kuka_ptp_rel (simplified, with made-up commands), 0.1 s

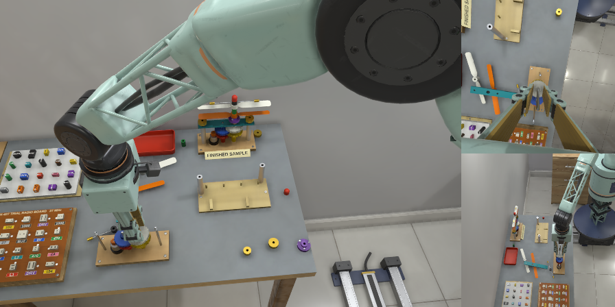R joints 57 55 77 0 48 153, 537 -786 112, 0 0 -100, 50 86 0, 27. Torso joints 154. Base. Camera 600 -331 879, -37 -51 -78, -81 58 1

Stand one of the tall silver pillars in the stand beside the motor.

PTP_REL {A1 0.17, A2 -0.83, A3 0.75, A4 -0.01, A5 0.09, A6 -0.16}
